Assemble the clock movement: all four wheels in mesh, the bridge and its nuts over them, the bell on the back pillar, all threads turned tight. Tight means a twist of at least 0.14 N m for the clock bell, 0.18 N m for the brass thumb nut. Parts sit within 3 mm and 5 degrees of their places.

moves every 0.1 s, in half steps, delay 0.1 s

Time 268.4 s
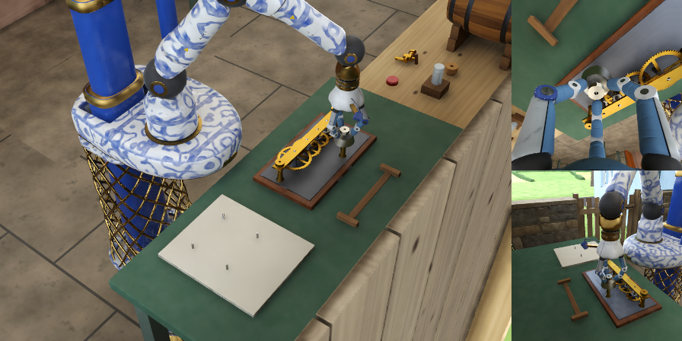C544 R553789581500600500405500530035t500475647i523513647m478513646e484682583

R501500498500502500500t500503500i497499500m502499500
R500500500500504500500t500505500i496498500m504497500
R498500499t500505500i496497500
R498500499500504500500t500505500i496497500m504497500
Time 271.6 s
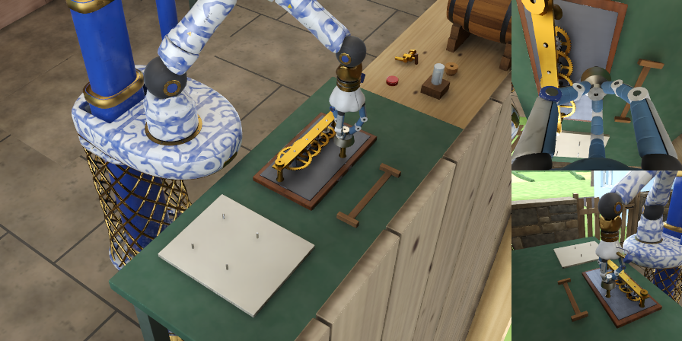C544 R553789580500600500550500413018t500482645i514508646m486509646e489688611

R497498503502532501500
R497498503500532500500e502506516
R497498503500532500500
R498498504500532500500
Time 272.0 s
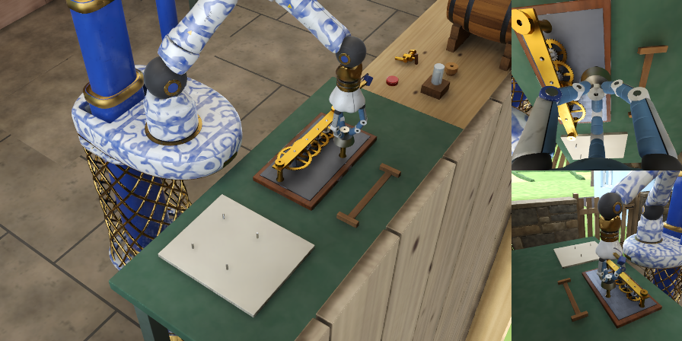C544 R553789580500600500524500403018t500482645i514508646m486509646e489689614

R497498503500532500500
R498498504500532500500
R498498504502532501500
R498498504502532501500
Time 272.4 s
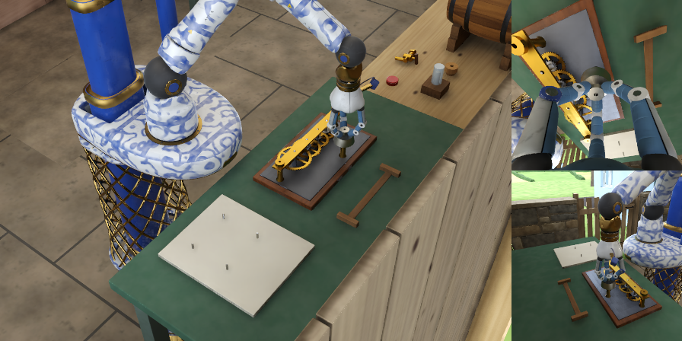C544 R553789580500600500502500400018t500482645i514508646m486509646e490690615

R498498504500532500500
R498498504500532500500
R498498504500532500500
R498498504500532500500
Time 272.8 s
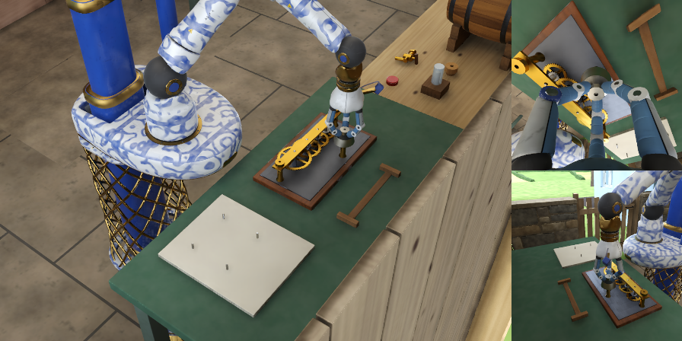C544 R553789580500600500477500403018t500482645i514508646m486509646e490691617

R498498504500532500500
R498498504502532501500
R498498504502532501500m528479476e504510515
R498498504500530500500
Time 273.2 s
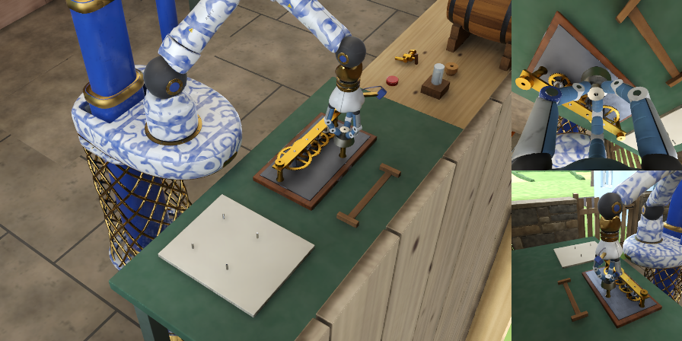C544 R553789581500600500454500411018t500482645i515508646m486509646e491692619

R498498504500520500500
hold
Ri468486478m526477477
hold
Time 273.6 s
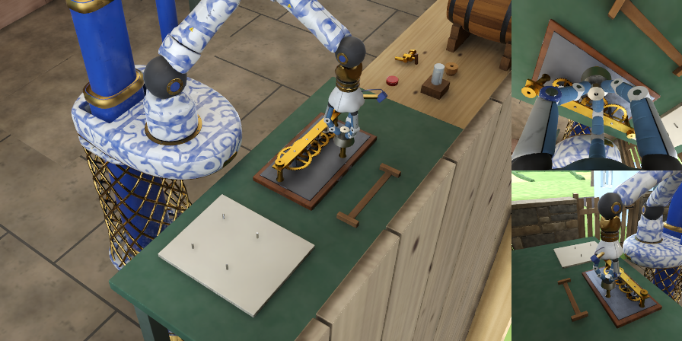C544 R553789581500600500444500417018t500482645i516507646m487510645e491693621

R501498503500500500500
R501498503500510500500
R500498504500522500500
R500498504500528500500
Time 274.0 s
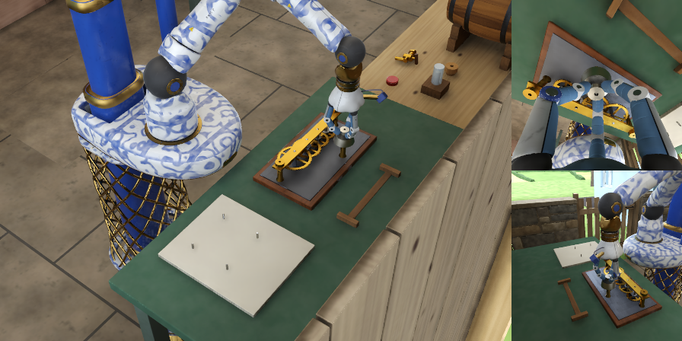C544 R553789581500600500437500422018t500482645i516507646m487510645e491694622

R501498503500532500500
R499498502502532501500i467487477m525476477
R499498502502532501500
R501498503500524500500
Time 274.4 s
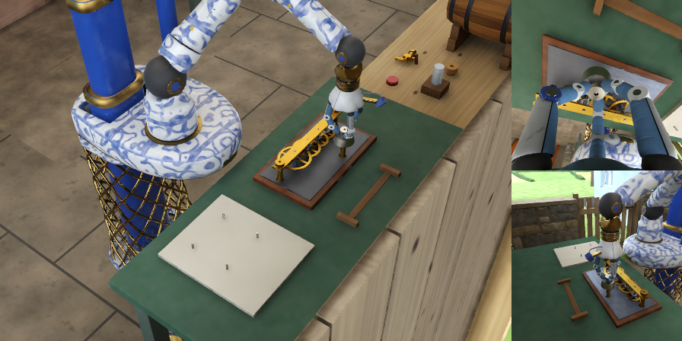C544 R553789581500600500421500439018t500481645i516507646m488510645e492695623

R500500500500490500500
Ri467488477m524475477
hold
hold
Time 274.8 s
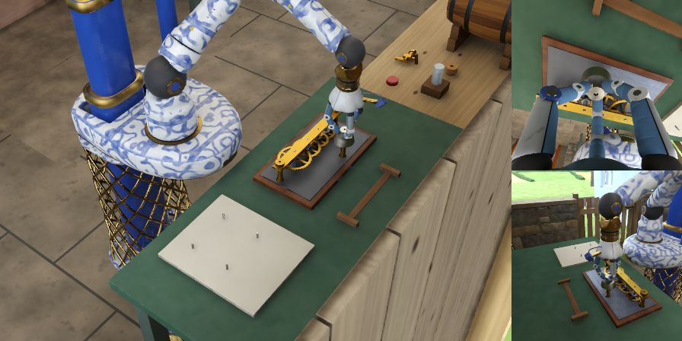C544 R553789581500600500424500435018t500481645i515508646m487509645e492695623

R499498502500500500500
R499498502500502500500t500524486i467487477m526475476
R500500500500510500500
R500498500500512500500
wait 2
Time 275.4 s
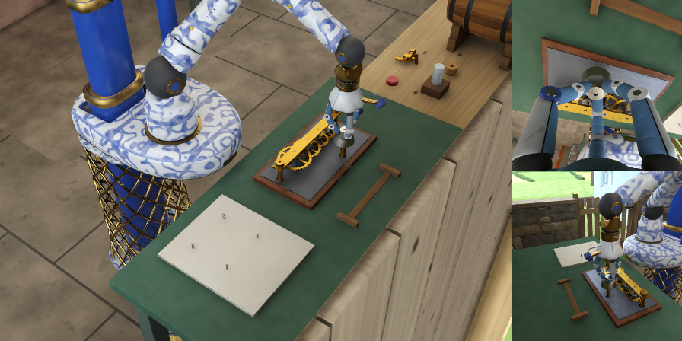C544 R553789581500600500421500439018t500481645i515507646m487509645e492695623

Rt500520489i473488482m523480481
R499496502t500508497i488496495m509491495
R500494500t500499500i500501500m499500500
R500492500t500499500i500501500
R500488500500498500500t500499499i501501499m498500499
